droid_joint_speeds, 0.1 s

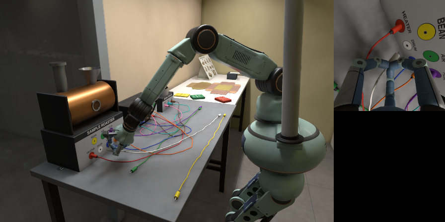R joints -38 51 85 109 -24 -24, 571 370 52, 56 3 -83, 46 -84 29, 1, tips 0 -8 132, 6 4 130, -7 7 133. Torso joints 287. Base. Camera 4 1033 534, 40 -85 -34, -91 -42 -1

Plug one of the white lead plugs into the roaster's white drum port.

[-0.02, 0.17, -0.25, 0.04, -0.21, 0.26, 1.00, 0.000, 0.000, 0.000, 0.000, 0.000, 0.000, 0.000, 0.000, 0.000, 0.000, 0.000, 0.000, 0.00]
